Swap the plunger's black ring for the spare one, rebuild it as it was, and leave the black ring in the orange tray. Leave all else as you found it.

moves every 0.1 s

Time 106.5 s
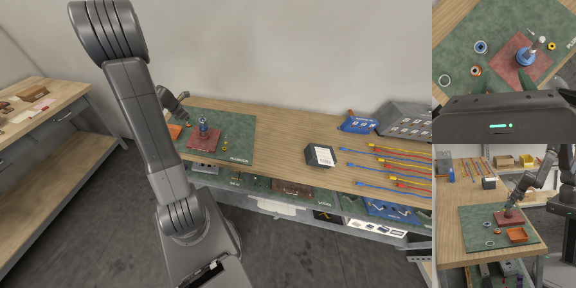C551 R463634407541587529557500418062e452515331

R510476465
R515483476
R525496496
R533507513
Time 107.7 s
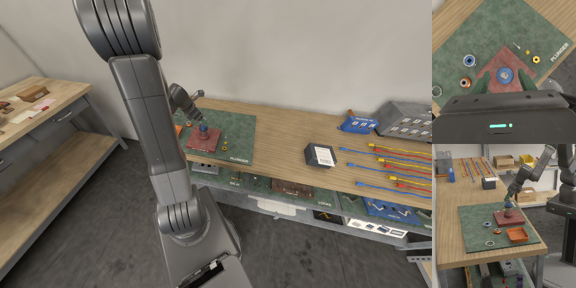C551 R480631404541587529557500418062e460511327

R499514499
R499519500
R500520499
R501516499
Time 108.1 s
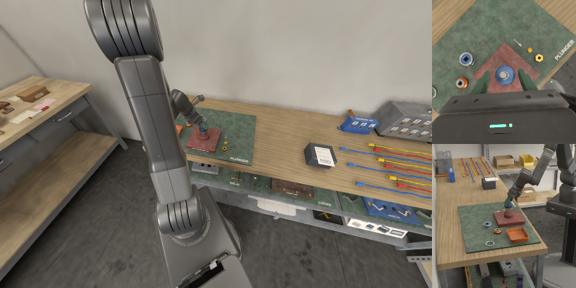C551 R480637404541587528557500418062e459515333

R500510499
hold
hold
hold
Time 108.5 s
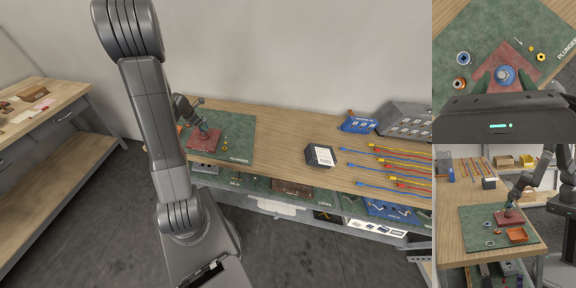C551 R480641404541587529557500418062e459516335

R500499499500500500481
hold
hold
hold
hold
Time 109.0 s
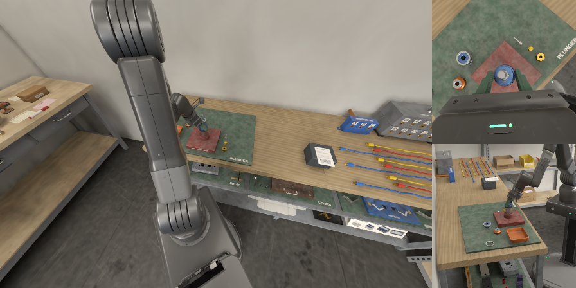C551 R480641404541587528557500418048e459516335

hold
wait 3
R500488500
R500475500
R500461500
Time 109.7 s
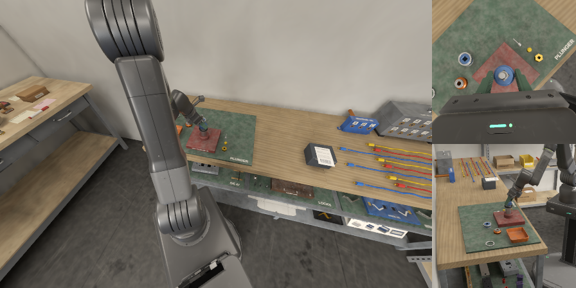C551 R480638404541587528557500418048e460514331

R500451499
R499446499
R501448499
R510459497
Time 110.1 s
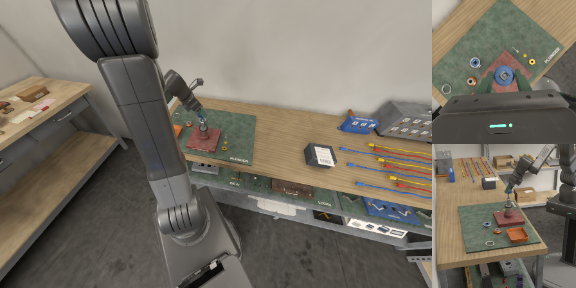C551 R480617404541587529557500418047e463507316

R521474494
R532497492
R538516490
R536530491
